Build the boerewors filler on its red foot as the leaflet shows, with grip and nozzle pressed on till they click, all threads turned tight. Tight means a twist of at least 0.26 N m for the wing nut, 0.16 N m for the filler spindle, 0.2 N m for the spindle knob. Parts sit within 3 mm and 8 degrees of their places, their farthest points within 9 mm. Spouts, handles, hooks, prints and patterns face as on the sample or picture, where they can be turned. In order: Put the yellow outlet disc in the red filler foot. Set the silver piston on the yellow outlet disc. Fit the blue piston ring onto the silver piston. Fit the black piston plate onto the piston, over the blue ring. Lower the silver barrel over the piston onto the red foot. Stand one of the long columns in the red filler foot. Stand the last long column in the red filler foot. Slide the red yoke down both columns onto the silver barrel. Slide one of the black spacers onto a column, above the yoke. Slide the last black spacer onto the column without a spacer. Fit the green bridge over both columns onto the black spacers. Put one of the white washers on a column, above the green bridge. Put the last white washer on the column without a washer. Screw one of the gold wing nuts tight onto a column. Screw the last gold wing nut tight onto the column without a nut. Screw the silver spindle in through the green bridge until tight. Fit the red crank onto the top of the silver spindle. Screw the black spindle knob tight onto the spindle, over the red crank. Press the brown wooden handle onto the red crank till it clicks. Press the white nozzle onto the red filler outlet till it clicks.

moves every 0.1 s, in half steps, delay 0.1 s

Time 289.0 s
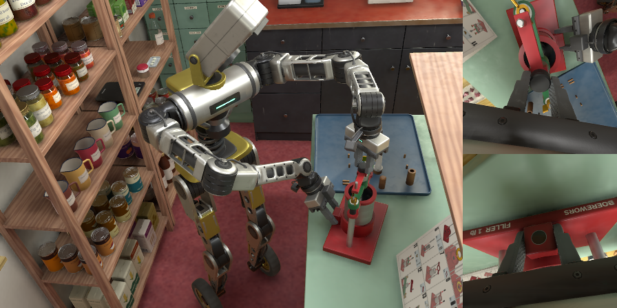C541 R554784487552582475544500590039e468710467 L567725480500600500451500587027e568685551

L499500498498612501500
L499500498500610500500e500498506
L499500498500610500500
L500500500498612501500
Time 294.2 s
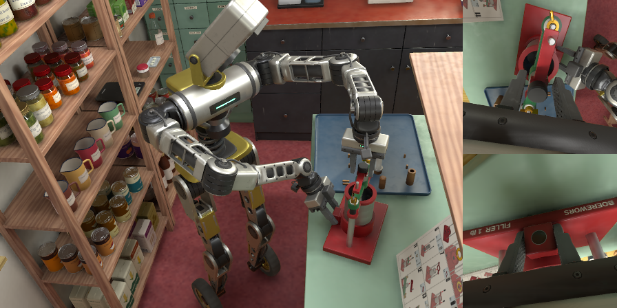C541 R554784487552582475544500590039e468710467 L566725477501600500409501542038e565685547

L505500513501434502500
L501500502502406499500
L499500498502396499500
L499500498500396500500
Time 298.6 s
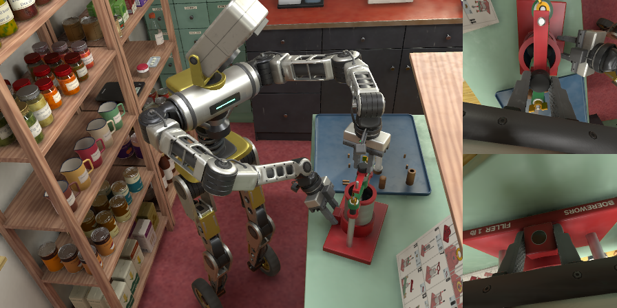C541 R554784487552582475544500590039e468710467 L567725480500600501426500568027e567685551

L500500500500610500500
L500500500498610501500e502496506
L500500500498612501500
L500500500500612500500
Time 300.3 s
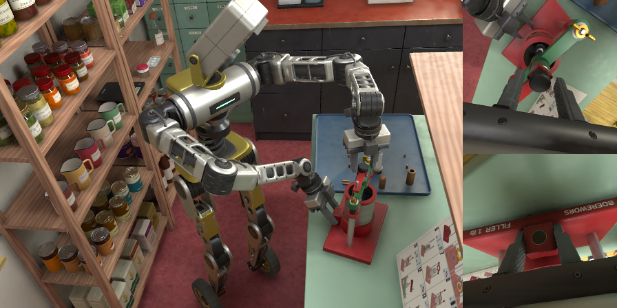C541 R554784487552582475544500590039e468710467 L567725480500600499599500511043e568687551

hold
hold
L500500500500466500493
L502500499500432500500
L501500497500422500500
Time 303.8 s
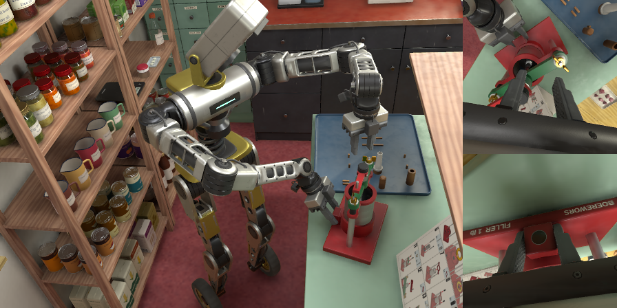C541 R554784487552582475544500590039e468710467 L569721496500600499593500537039e575685566

L535560574501454502500
L542578554503462501500
L545586535502470499497
L547592524500474500500
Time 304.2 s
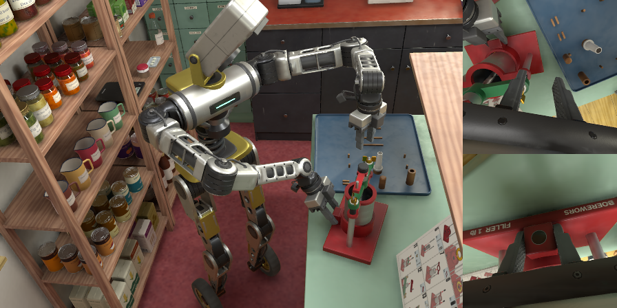C541 R554784487552582475544500590039e468710467 L577733513500600499575501566039e580692583

L548592521500474500500
L549592523500474500500
L548590521500476500500
L546588522500476500500
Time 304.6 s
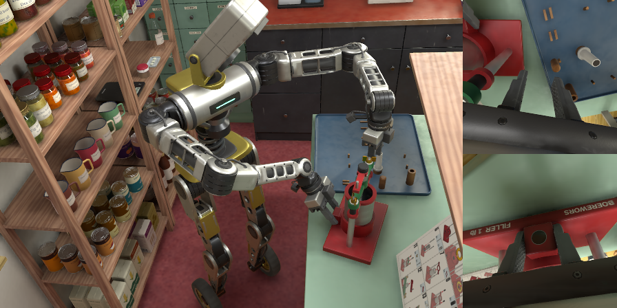C541 R554784487552582475544500590039e468710467 L587753518500600500561501579036e581701590

L543584521500476500497
L532568515500482500500
L521546509500490500500
L510522504499496498500
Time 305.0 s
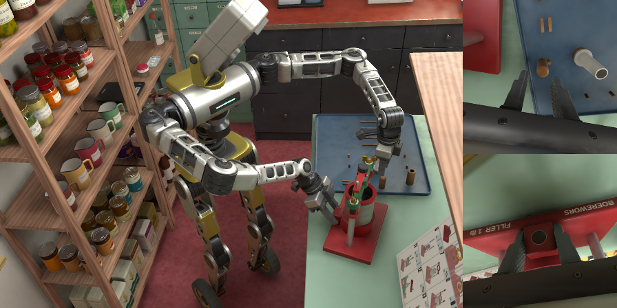C541 R554784487552582475544500590039e468710467 L596771522499600500546500589033e581707592

hold
L500500500
hold
L500502500
L497514499500498500500e501498493
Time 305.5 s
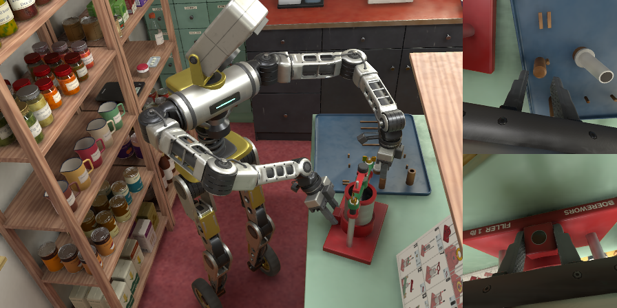C541 R554784487552582475544500590039e468710467 L598774523500600500545500589033e581708592

L496528500
L497536499500498500500
L498542501
L500536500
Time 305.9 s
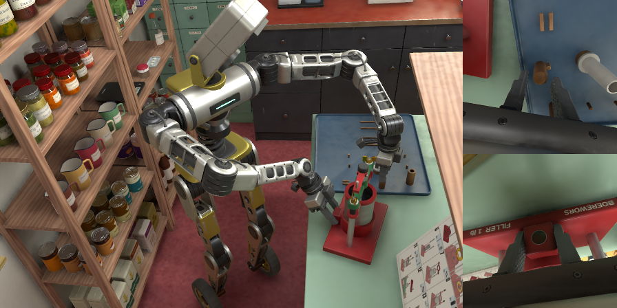C541 R554784487552582475544500590039e468710467 L597779523500600500544500590033e581709591

L500524500
L500512500
hold
L500500500
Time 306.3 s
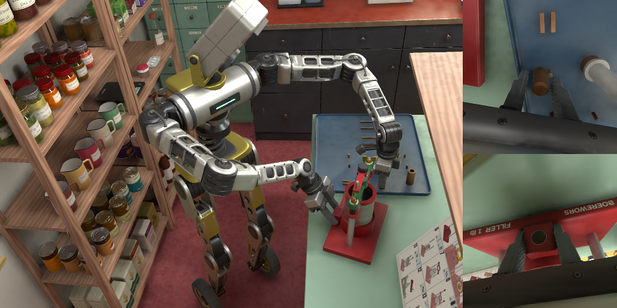C541 R554784487552582475544500590039e468710467 L597785523500600500544500590033e581711590

L500500500500500500477
hold
hold
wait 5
L499480498
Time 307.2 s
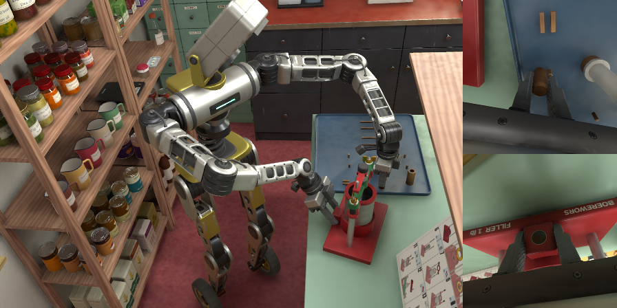C541 R554784487552582475544500590039e468710467 L597785523500600500544500590020e580711590

L497458497
L493436494
L487422490
L485410485
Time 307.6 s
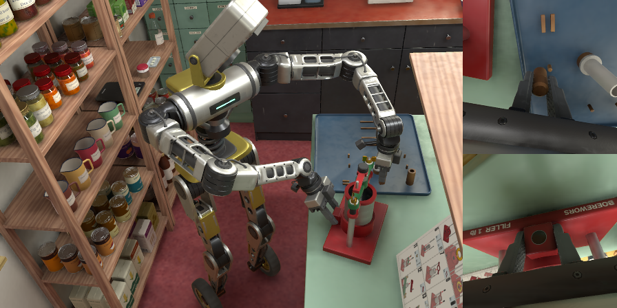C541 R554784487552582475544500590039e468710467 L597777522500600499544500590020e581708591

L486404478
L489404468
L489408457
L490416444e494460440
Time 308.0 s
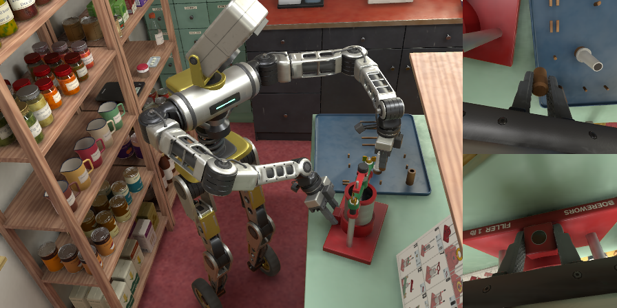C541 R554784487552582475544500590039e468710467 L594756517500600500543500590020e581702588

L491424432
L491428426
L486430426
L482430430
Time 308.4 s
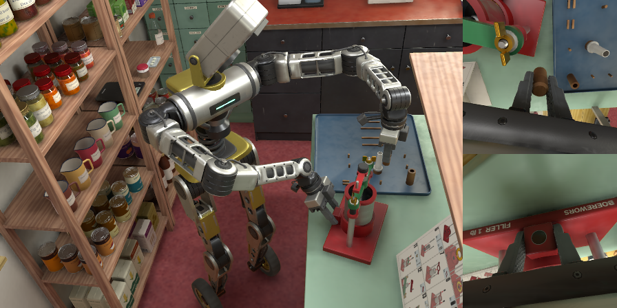C541 R554784487552582475544500590039e468710467 L591738503500600500543500590020e579694573

L473428435
L462426444
L450424452
L440430455
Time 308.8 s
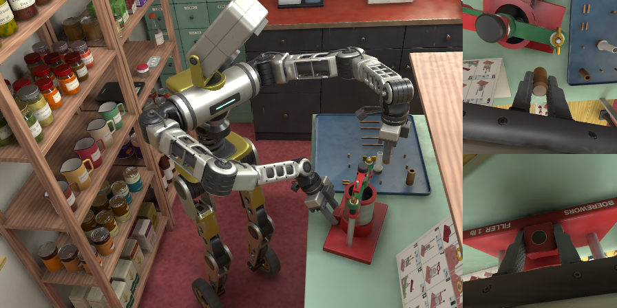C541 R554784487552582475544500590039e468710467 L585722489500600500544500590020e571686557

L433438454
L429450449
L427464444
L439476441500502500500
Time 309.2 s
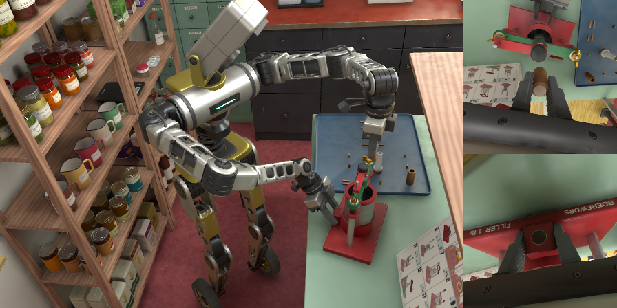C541 R554784487552582475544500590039e468710467 L571708478500600500543500590020e561678545

L455488443
L476502452
L492512464
L500512480
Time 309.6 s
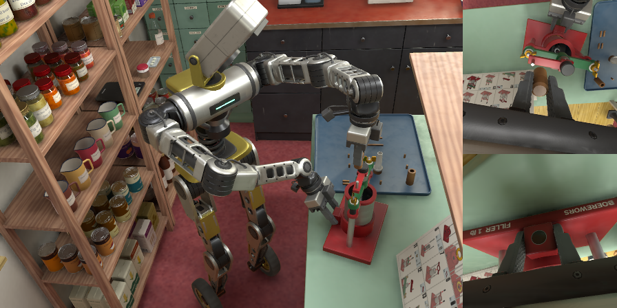C541 R554784487552582475544500590039e468710467 L560705466500600500544500590020e545676532

L501504493
hold
hold
L501514502
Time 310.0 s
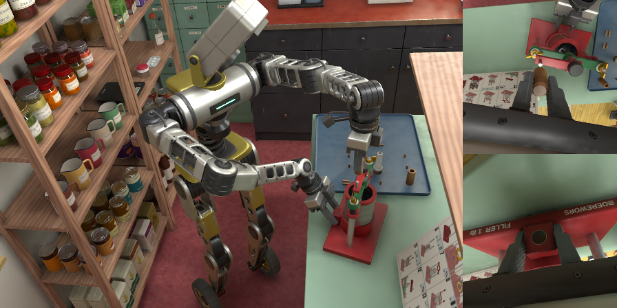C541 R554784487552582475544500590039e468710467 L560707463500600500544500590020e540677528

L501530502
L501538502
L498536501
L498526501
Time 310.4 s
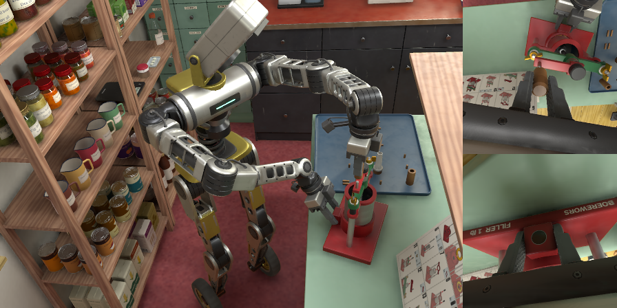C541 R554784487552582475544500590039e468710467 L560712464500600500544500590020e546679531

L500520500
L500520500
L500526500
L500518500
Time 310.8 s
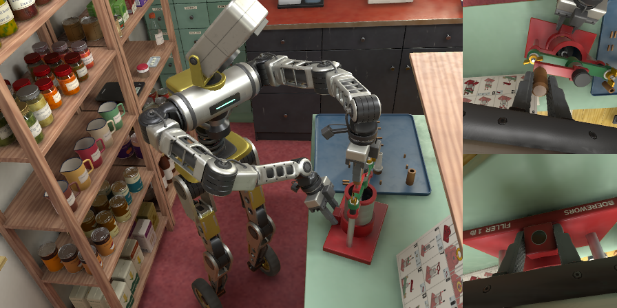C541 R554784487552582475544500590039e468710467 L560717464500600500544500590020e550682533

hold
hold
L500506500
L500512500
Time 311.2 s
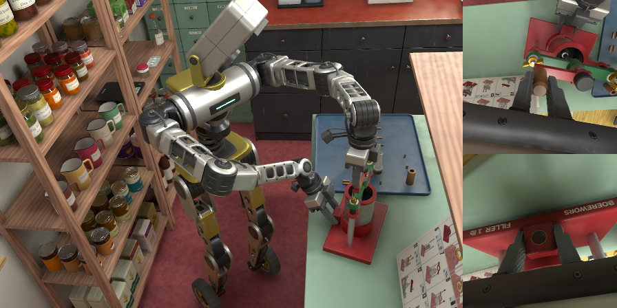C541 R554784487552582475544500590039e468710467 L560720464500600500544500590020e551683533

L501514502
L499514503
L499516503502500499500
L501522502
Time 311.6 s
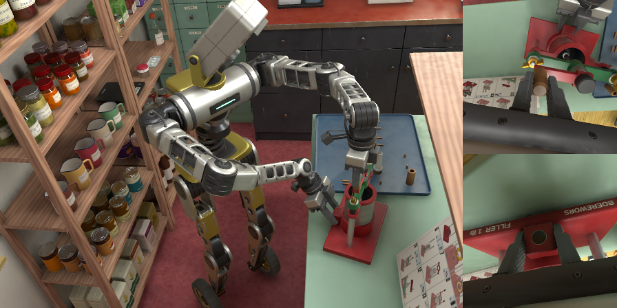C541 R554784487552582475544500590039e468710467 L560721464500600499544501590020e552684534

L501528502504500500500
L501532502
L501536502
L501538502505500502500
hold
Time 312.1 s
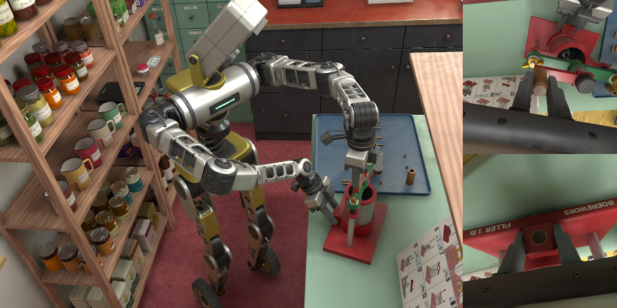C541 R554784487552582475544500590039e468710467 L560721464501600499544501590020e552684534

L502538504
hold
hold
L499528503
L499520503
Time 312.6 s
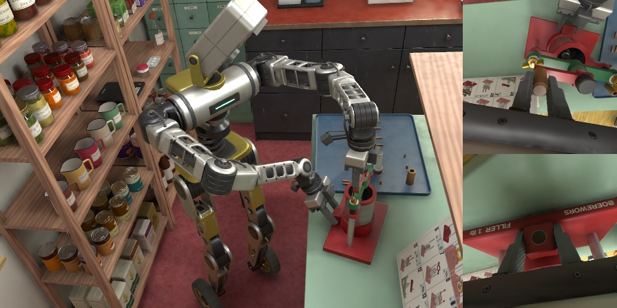C541 R554784487552582475544500590039e468710467 L560721464501600499544501590020e552684534

L497510503503500501500
L497502503
L497498503
L497494503
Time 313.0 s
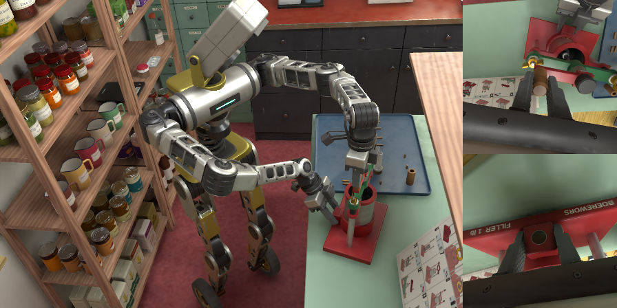C541 R554784487552582475544500590039e468710467 L560721464500600500544500590020e552684534

hold
hold
L497494503500502500516
hold
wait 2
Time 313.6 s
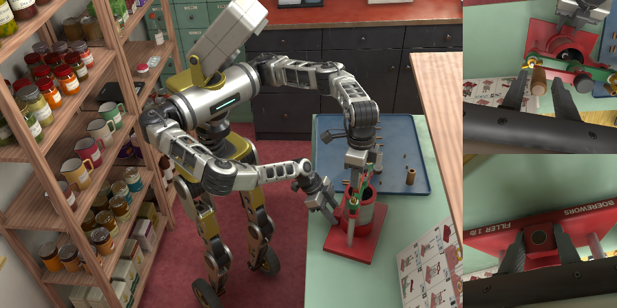C541 R554784487552582475544500590039e468710467 L559720464500600499544501590036e552684534

hold
hold
R500500500500500500513 L500482500
R498498501 L499460503
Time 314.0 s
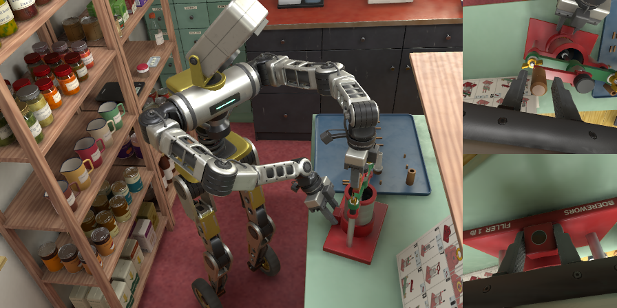C541 R554784487552582475544500590040e468710467 L559720464500600500544500590036e552684534

R491484504 L496446512499498503500
R482472510503500501500 L494446528498494505500
R482468508507504501500 L495468552498488512500
R483470505512510502493 L493496572496484517500e580498584
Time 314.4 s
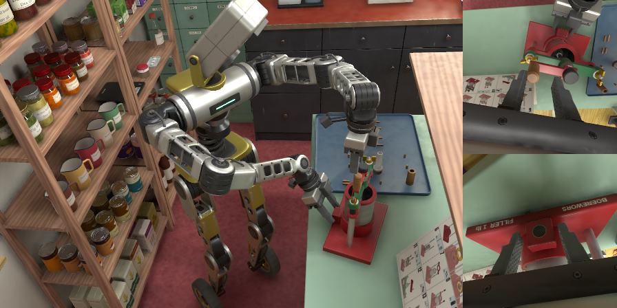C541 R551780488552582476544499590052e467708466 L558709468497600498542503591036e552679536

R486476502516516502500 L495524582496480521500e587510600
R490480498523522503493 L494544589496478526500
R493484494532528504500 L495558587496478526500
R496486491540534503493 L500566584497480525500
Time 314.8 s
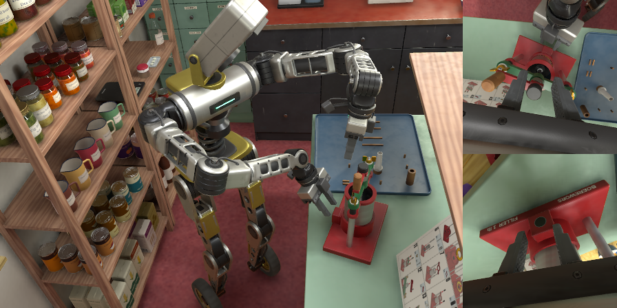C541 R548775488547586482556487582038e464705463 L557715487482598493526512596036e570682556

R500488489545536503500 L503570581499482524500
R502490488547538504493 L504570578501482523503
R502492488547540504500 L510570576500484522500
R504492488545540505492 L514572574500484522500
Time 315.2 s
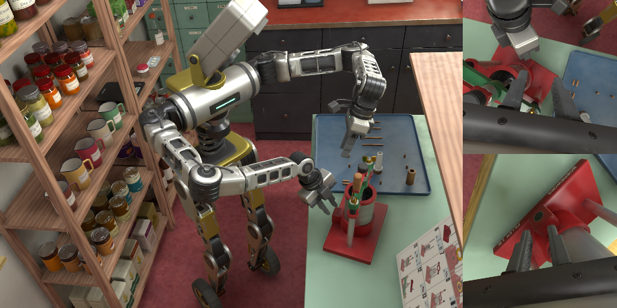C541 R548772485542591500577465554024e460708460 L558730504467594488510516598036e580694578

R505492485545540505500 L517574573502484521500
R505494487547540504494 L520574570501486519500
R505496487548540506500 L523574566501488519500
R505500485546540507491 L527574565503488518500e488518566
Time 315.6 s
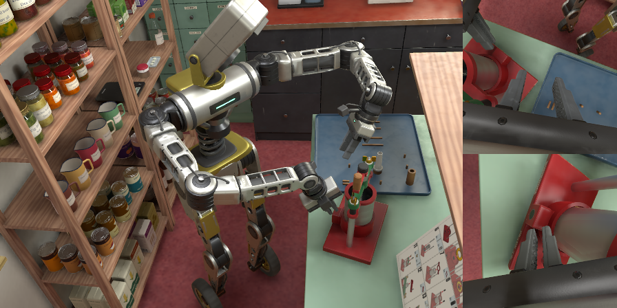C541 R549770483541589520589456513009e456713458 L562746520454588484496516599039e580703598

R505514487545538509500 L539568564504486520500e487510557
R505530487542536513500 L552558563503484523500
R504540490533528512500 L569540556504484524500
R502540495521518509500 L584520545507484527500
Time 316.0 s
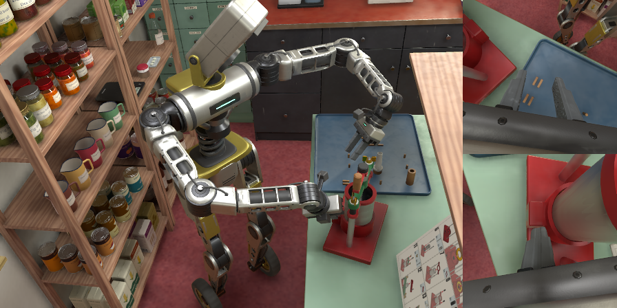C541 R550775479542583537590466473000e455721459 L572760534442579480483512598039e578707611

R499532498509508505500 L589502532507484527500
R499514498503502501500 L587492522506486526500
R500502500500500500500 L573496513507488521500
L552506506504492514500
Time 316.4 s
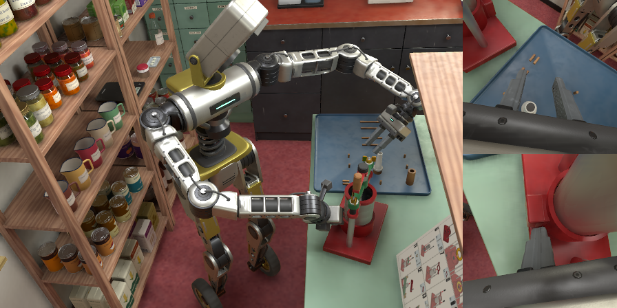C541 R550780479542581540589471466000e456725461 L591761541430567476470503595039e579710606

L529508503502498506500
L511504500
hold
hold
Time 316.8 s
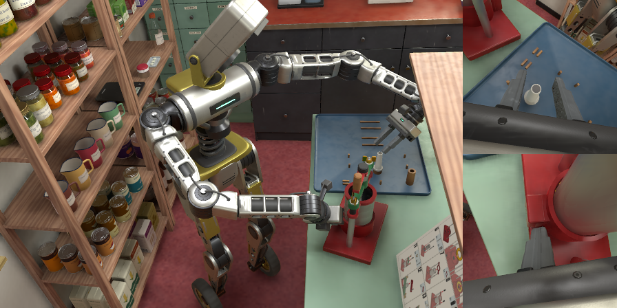C541 R550780479542582540589471466000e456725461 L597762542427564475468500595039e580712598

R502512499 L499514498
R501522497501500502500 L499528498
R499526498 L499538498
R497524499499500503500 L500542500500498500500
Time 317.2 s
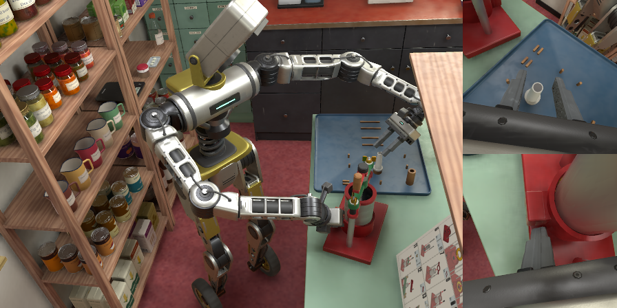C541 R550783479541582540590471466000e456726462 L597766542428564475468500595039e580713597

R496522500 L498544501
R496522500 L500546500
R496524500499500503500 L501548497
L502546499
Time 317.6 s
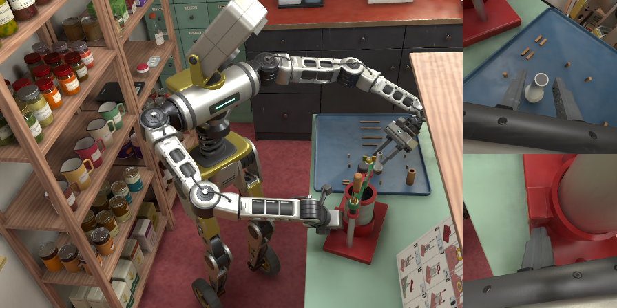C541 R550784479542582540590471466000e457727463 L596776542428564475467500594039e579717594

L502536499
L502524499
L501512497
L502506499
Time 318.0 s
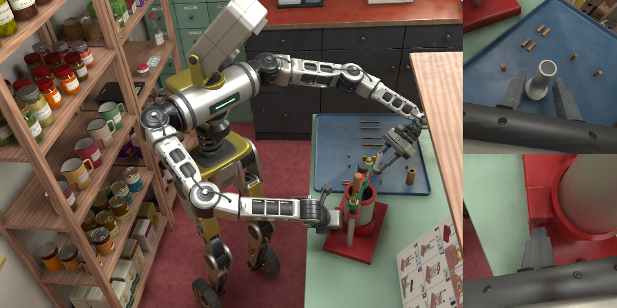C541 R550784479542582540590471466000e457727463 L596783542428564475467500594039e579721591

hold
L502500499501500502472
hold
L501502497500500500500
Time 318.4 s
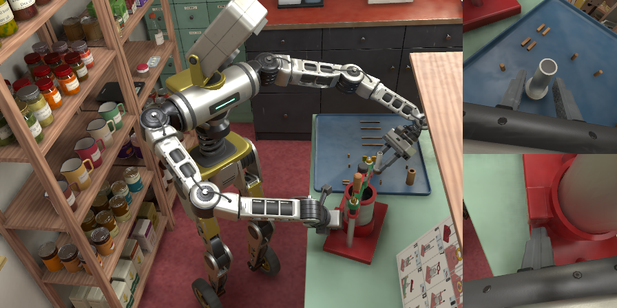C541 R550784479542582540590471466000e457727463 L596783542427564475467500594039e579722590

hold
hold
hold
hold
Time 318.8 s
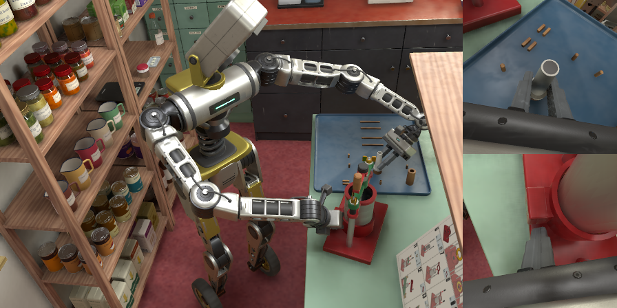C541 R550784479542582540590471466000e457727463 L596783542428564475467500594021e579722590

hold
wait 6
L506502498
hold
hold
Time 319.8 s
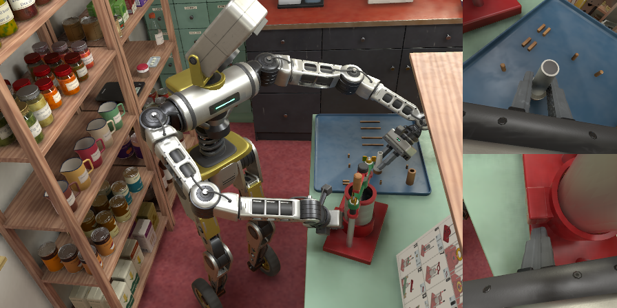C541 R550784479542582540590471466000e457727463 L596783542427564475467500594021e579722590

hold
L498484496499500498500
L491466493498502494500
L472468486495502487500e505462559
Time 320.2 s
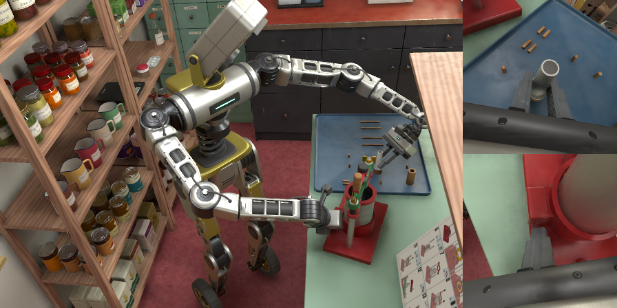C541 R550784479541582540590471466000e457727463 L596780541428565475467501594021e579721591

L454480478490502480500
L444488475488502477500
L436492470486504471500
L424494462484506466500
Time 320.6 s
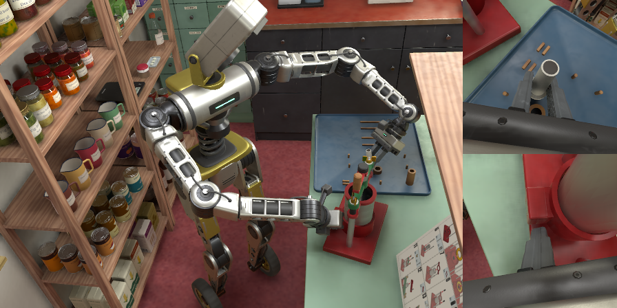C541 R550784479542582540590471466000e457727463 L585776537439574471470513595021e578713605

L418498454483506459500
L418502448485508452500
L421506444489512446500
L427510439491514443500
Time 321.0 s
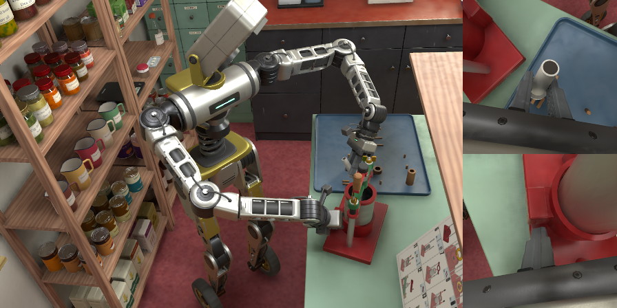C541 R550784479542582540590471466000e457727463 L570776528461585465481530593021e576710615

L436514435493514442500e519506436
L444518432494514440500
L449518430497514434500
L450516427497514434500
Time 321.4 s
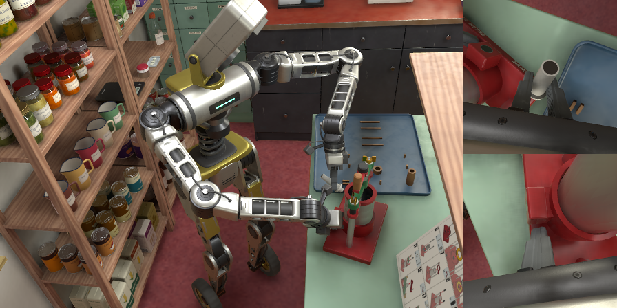C541 R550784479542582540590471466000e457727463 L553779513503593462511537592021e579712601

L450512427495514435500
L449512428495514437500
L461512438496512448500
L481514454497508462500
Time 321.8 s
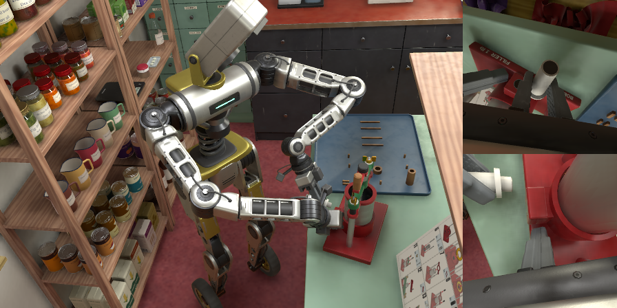C541 R550784479542582540590471466000e457727463 L542782497541581457537528589021e576720568

L494514474499504481500
L500508489500502494500
hold
L502500499
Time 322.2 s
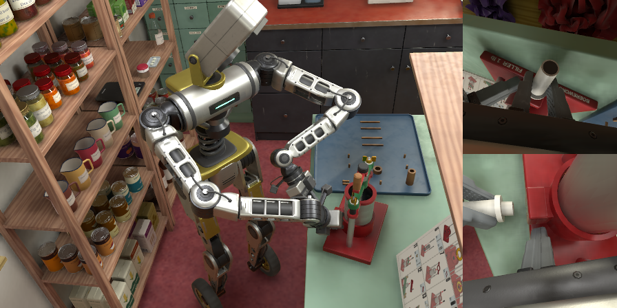C541 R550784479542582540590471466000e457727463 L540784493550574455543524587021e570724557

hold
L507500495
L518502490500498500500
L522502491
L520502492
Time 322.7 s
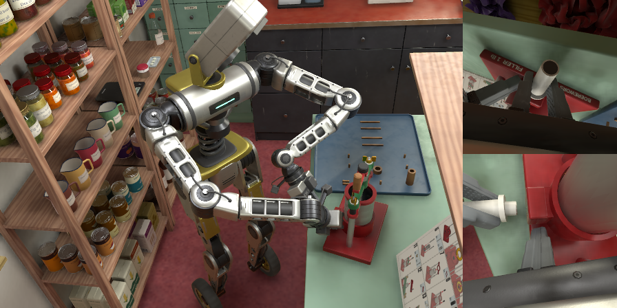C541 R550784479542582540590471466000e457727463 L542784492550574455542524587021e570723557

L516500491
L514500492
L513500495
hold
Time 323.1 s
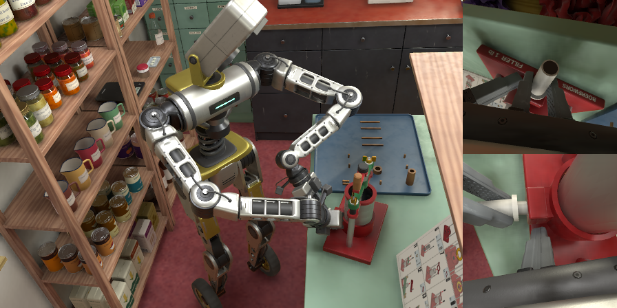C541 R550784479542582540590471466000e457727463 L544784491550574456542524587021e571722558

hold
R493528499498500505500 L513500495507498495500
R490534498 L517500495512498493500
R488540496499500507500 L521498493513498490500
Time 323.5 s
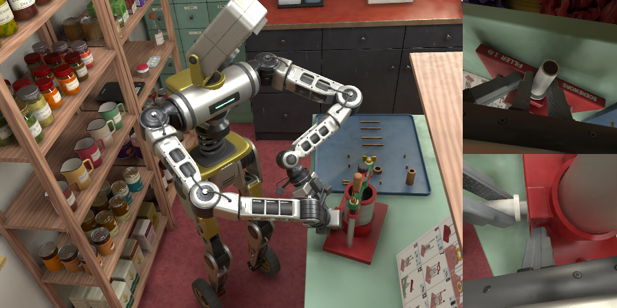C541 R550784479542582540590471466000e457727463 L545784490550575457542522588021e571722558

R484546498 L521498493510496492500
R482550499498498510500 L522498491495496498500
R480550500 L526496489479496502500
R481550501 L530496488472496505500
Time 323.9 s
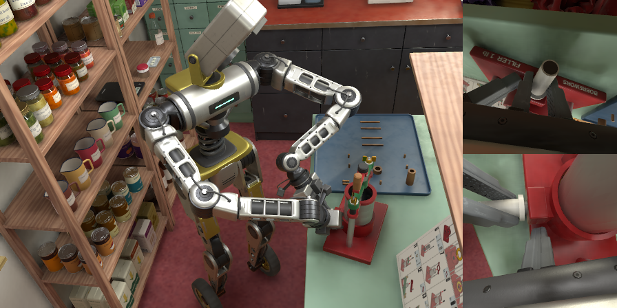C541 R550784479542581540589470466000e457727463 L546784490552576461542516589021e570721556

R479550502 L530494488474496506500
L530494490490496498500
R477550503 L535494490505494491500
L538494488514494486500
